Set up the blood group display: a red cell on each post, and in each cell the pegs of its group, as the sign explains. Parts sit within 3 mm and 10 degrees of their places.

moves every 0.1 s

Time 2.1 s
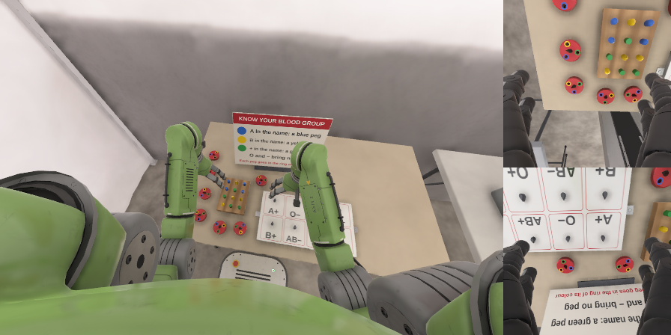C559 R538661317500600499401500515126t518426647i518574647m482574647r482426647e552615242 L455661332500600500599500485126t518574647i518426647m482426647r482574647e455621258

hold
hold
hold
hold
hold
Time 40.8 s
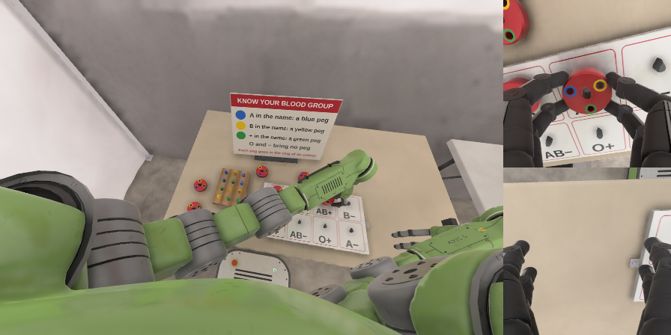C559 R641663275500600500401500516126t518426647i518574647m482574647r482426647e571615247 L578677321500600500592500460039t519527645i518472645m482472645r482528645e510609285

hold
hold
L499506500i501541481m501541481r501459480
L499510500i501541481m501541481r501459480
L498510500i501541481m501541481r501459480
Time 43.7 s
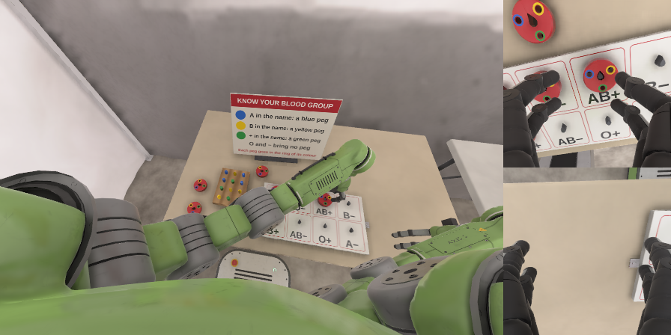C559 R641663275500600500401499516126t518426647i518574647m482574647r482426647e571615248 L570667325501600500592499462062t519539646i518461647m482460647r482539647e504609285

L442488530500497501500
L440495531500497501500
L439499532499497501500
L439500532499497501500
L440500531500496501500
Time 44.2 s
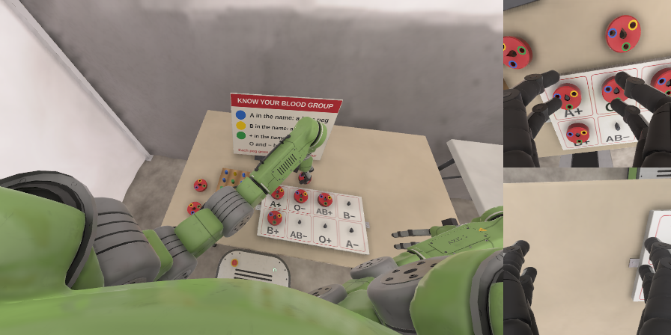C559 R641663275500600500401500516126t518426647i518574647m482574647r482426647e571615248 L539663341501600500594499467062t519539646i518461647m482461647r482539647e486613287

L441500530
L446500528500497501500
L454500524
L465500518
L475500512
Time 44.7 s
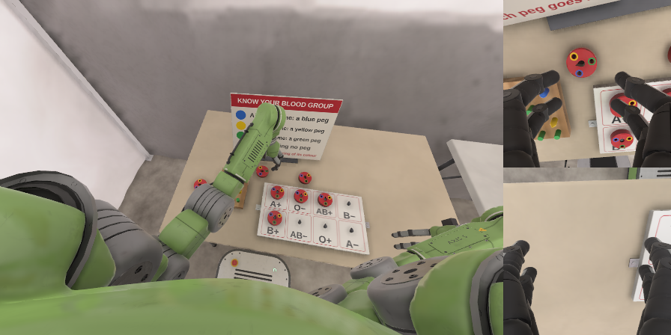C559 R641663275500600500401500516126t518426647i518574647m482574647r482426647e571615247 L514663354501600499596499471062t519539646i518461647m482461647r482539647e475613289

L486500506
hold
hold
hold
B499497500
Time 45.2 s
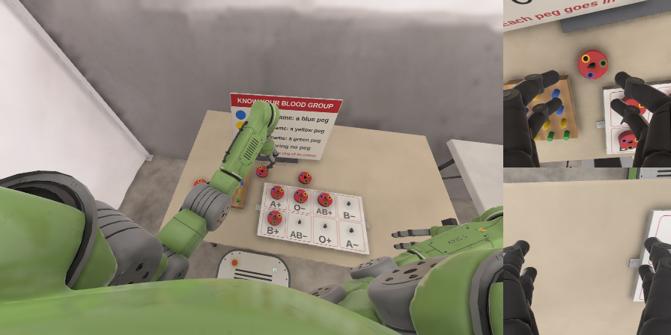C559 R641663275500600500401500516126t518426647i518574647m482574647r482426647e571615247 L510663356500600500596500471062t519539646i518461647m482461647r482539647e474613290

B496490500
B491479500
B485468500
B481458500
B478451500
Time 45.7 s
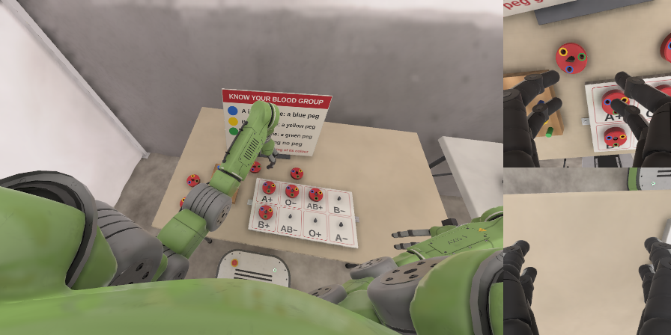C559 R641662275500600500401500516126t518426647i518574647m482574647r482426647e572615247 L511663356500600500596500471062t519539646i518461647m482461647r482539647e475613289

B477446500
L500501500500499500500 B476444500
B476445500
B477448500
B479453500
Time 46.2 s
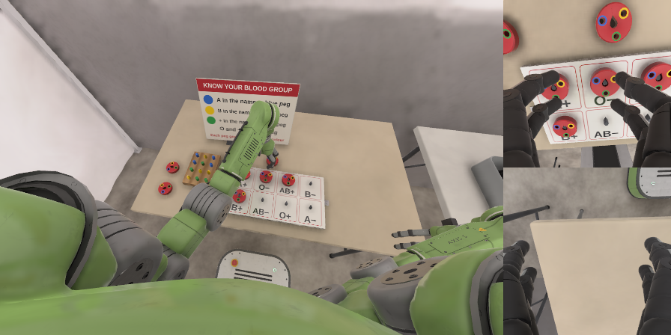C559 R641663275500600500401500516126t518426647i518574647m482574647r482426647e573615246 L510663356500600500596500472062t519539646i518461647m482461647r482539647e476613288

B482461500
B486470500
B491480500
B497491500
hold
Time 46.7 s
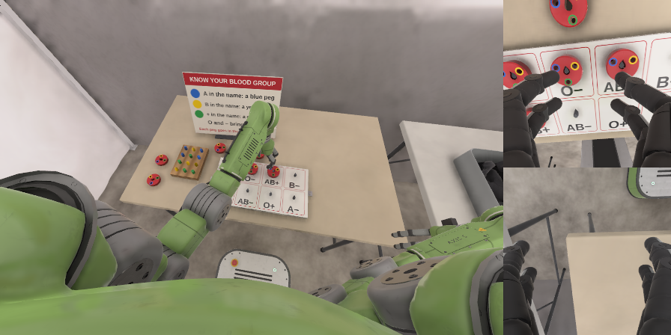C559 R641663275499600500401499516126t518426647i518574647m482574647r482426647e570615248 L510662356500600500596500472062t519539646i518461647m482461647r482539647e473613290

hold
hold
hold
hold
L500504507
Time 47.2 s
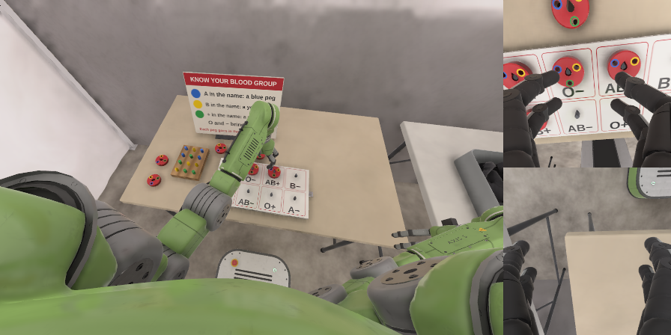C559 R641663275500600500401500516126t518426647i518574647m482574647r482426647e571615248 L510663356500600500596500472062t519539646i518461647m482461647r482539647e474613290

L499510518
L500515529
L501518535
L501519538501500500500
L500518536
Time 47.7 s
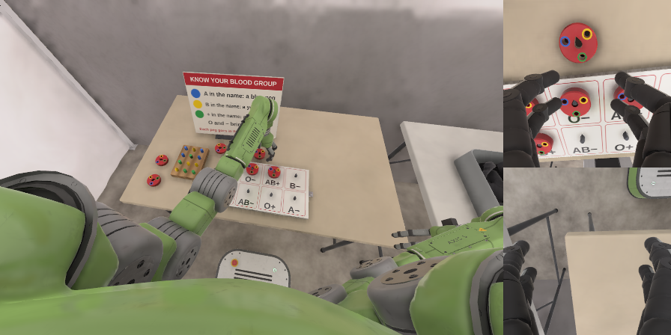C559 R641663275500600500401500516126t518426647i518574647m482574647r482426647e571615247 L511671371500600499596500472062t519539646i518461647m482461647r482539647e478611302

L500515529
L500511520
L500505510
L499501503
hold
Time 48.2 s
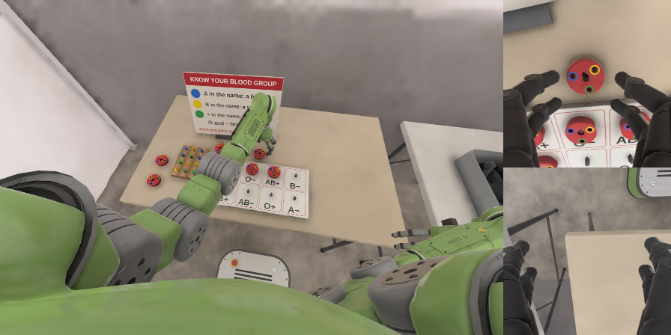C559 R641663275500600500401500516126t518426647i518574647m482574647r482426647e571615247 L511675381500600499596500472062t519539646i518461647m482461647r482539647e480608310

hold
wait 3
L499500499
hold
hold
hold
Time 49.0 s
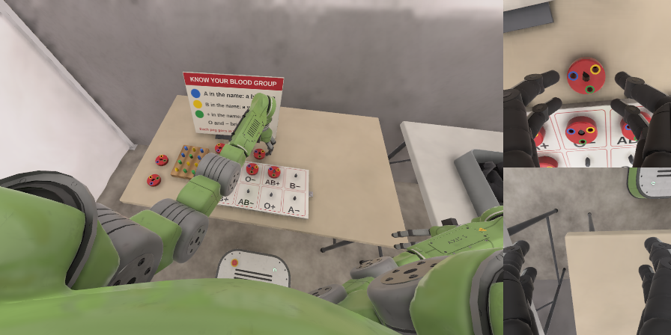C559 R641663275500600500401500516126t518426647i518574647m482574647r482426647e571615247 L511675381500600500596500472062t519539646i518461647m482461647r482539647e479609310

L499508501
L499516501
L499520500
L499518500
L499515500
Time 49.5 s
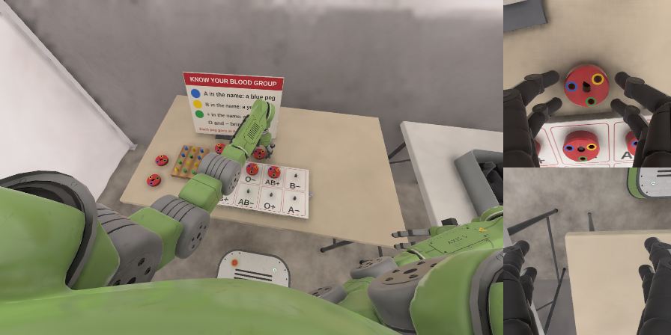C559 R641663275500600500401500516126t518426647i518574647m482574647r482426647e571615247 L511683381500600500596500472062t519539646i518461647m482461647r482539647e480610311

L499511499
L499506499
hold
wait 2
Lt499494500i500506500m500506500r500494500
Lt499489500i500511500m500511500r500489500
